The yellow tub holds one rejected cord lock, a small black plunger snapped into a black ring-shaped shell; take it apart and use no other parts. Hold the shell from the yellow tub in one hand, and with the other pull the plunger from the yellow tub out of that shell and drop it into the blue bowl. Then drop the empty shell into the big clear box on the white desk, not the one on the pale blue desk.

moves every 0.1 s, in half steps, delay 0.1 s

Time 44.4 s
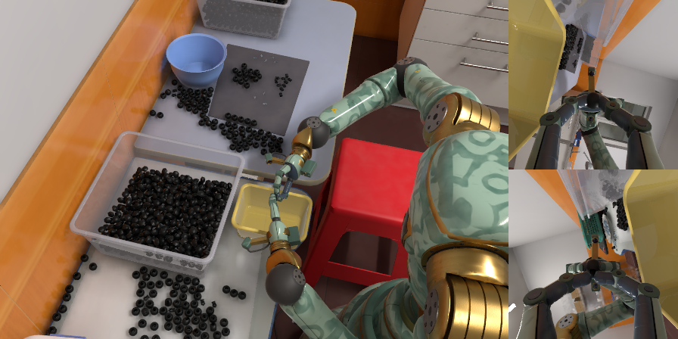C552 R514693384455508411520598499002t500493585i500506585e586678455 L513693382489504599479402501004t500508596i500493597e564718305

hold
Rt500508494i500487491
Rt500509493i500486490
R502498499
Rt500510492i500484488
R503498501
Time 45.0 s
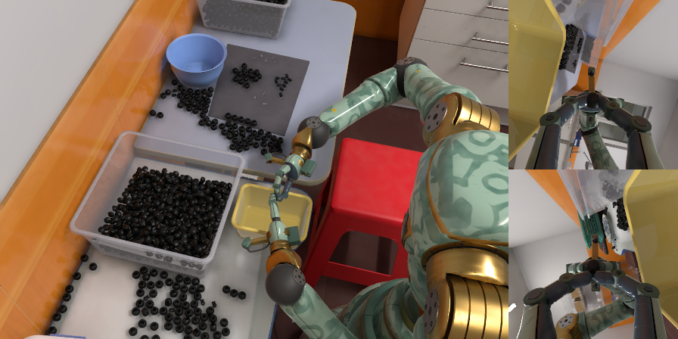C552 R514693384455508411520598499001t500494585i500506585e586678455 L513693382489504599479402501004t500508596i500493597e564718305

Rt500511491i500483486
hold
Rt500512489i500482484
hold
Ri500481483
Rt500513488i500480482
hold
R504498500
R505498502
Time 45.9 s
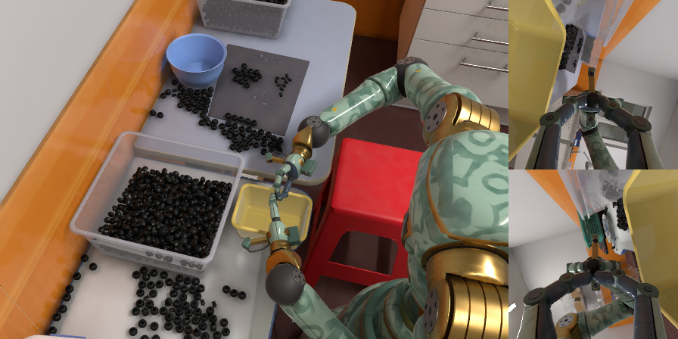C552 R514693384455508411520598499001t500494585i500506585e586678455 L513693382489504599479402501004t500508596i500493597e564718305

hold
Lt500487493i500520488
Lt500485491i500523485
Lt500482489i500525482
R503498501 L499500494t500479487i500529478
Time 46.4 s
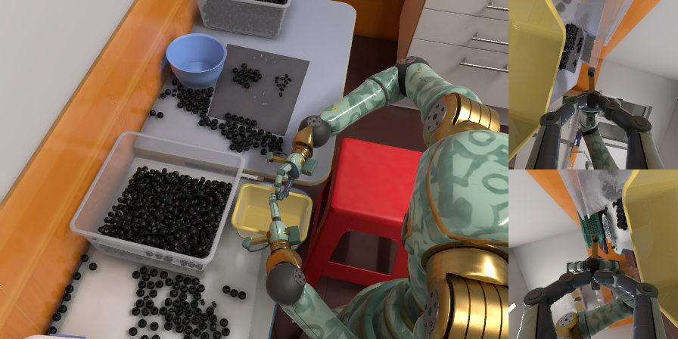C552 R514693385455508411520598499001t500494585i500505586e587678455 L513693382489504599479402501003t500507595i500493596e564718305

R506496508 L489500474t500478485i500531475
R509496516 L479502457
R508498509t500511491i500482484 L485502465t500481488i500528479
Lt500488494i500520488
R502498499 L501498497t500492496i500516491
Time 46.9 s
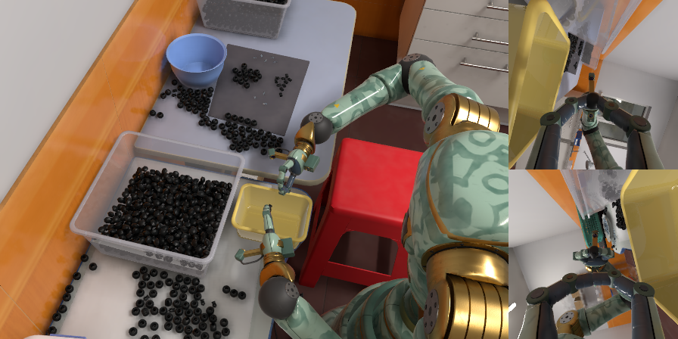C552 R515692387455508411520598499000t500496583i500502584e589677456 L510694376489504599479402502002t500506595i500493596e563718301

Rt500512490 Lt500491496
Ri500482483
Rt500511491i500483485 Lt500489495i500516492
Rt500509493i500486489
Rt500503497i500493495
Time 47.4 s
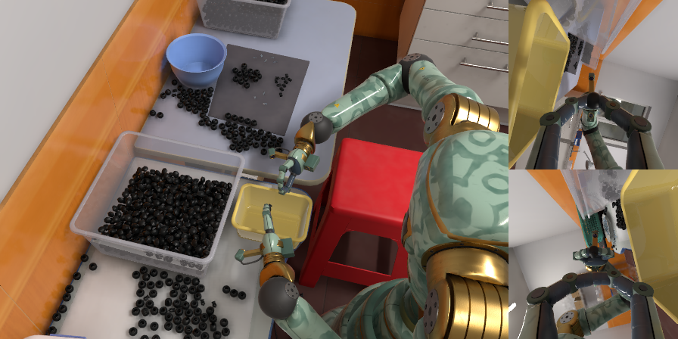C552 R515692387455508411520598499000t500496584i500502584e589677456 L510694376489504599479402502004t500508596i500493596e563718301

Rt500501499i500498498
Rt500500499
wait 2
Rt500501499i500498498
Rt500495505i500504505
Rt500481513i500520514
Rt500465514i500535514
Rt500463507i500540507
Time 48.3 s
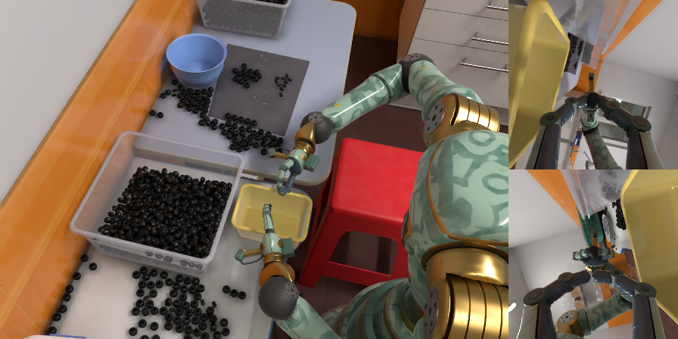C552 R515692387455508411520598499002t500492587i500505587e589677456 L510694376489504599479402501004t500508596i500493597e563718301

Rt500473499
Ri500517497
hold
Rt500498500
Rt500504501i500494500
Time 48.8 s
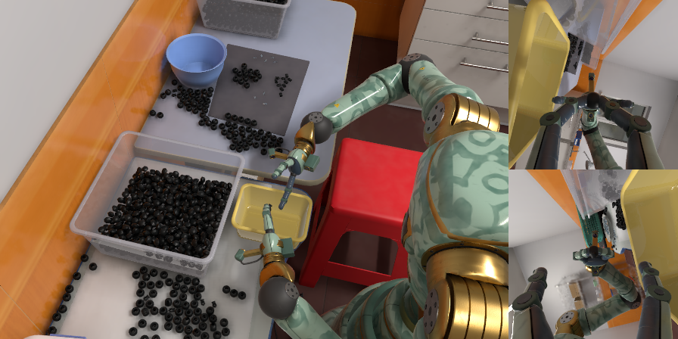C552 R515692387455508411520598499083t500451596i500548598e589677456 L510694376489504599479402501004t500508596i500493597e563718301

R502498499502498504500t500513501i500488500
R502500499504498509500t500512500 L502498499
R502500499509498516500t500510499i500491499 L503498501
R502498499512498523500t500506499i500490499 L503498501
R502498499514498529500t500506500i500489500 L503498503
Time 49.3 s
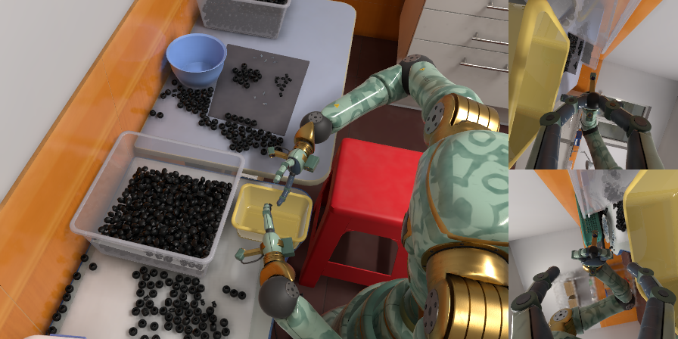C552 R515693387456508411512599503061t500464597i500536597e589677456 L510694376489504599479402502004t500508596i500493597e563718301

R502498499517498534500t500505500i500488500 L503498503
R502498499521496539500t500506500i500488500 L504498505
R502498499523496544500t500506500i500488500 L506498504
R502500499524496546500t500507500i500488500 L506498504
R502500499525496548500t500508500i500495500 L504498505
